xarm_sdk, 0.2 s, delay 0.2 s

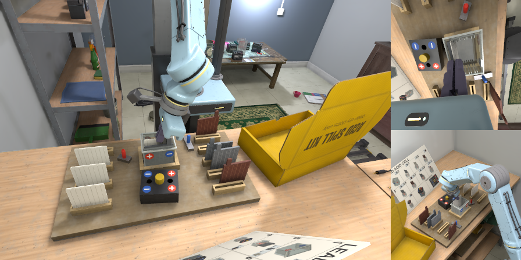R 569 -195 131, 0 -35 -94, -100 0 0, 2. Camera 1003 -245 513, -74 24 -63, 25 97 8
arm.set_servo_cartesian([568.6, -194.6, 131.2, 180.0, -20.5, -90.0])
arm.set_gripper_position(20)

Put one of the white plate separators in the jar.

arm.set_servo_cartesian([568.5, -194.7, 123.2, 180.0, -20.4, -90.0])
arm.set_gripper_position(142)
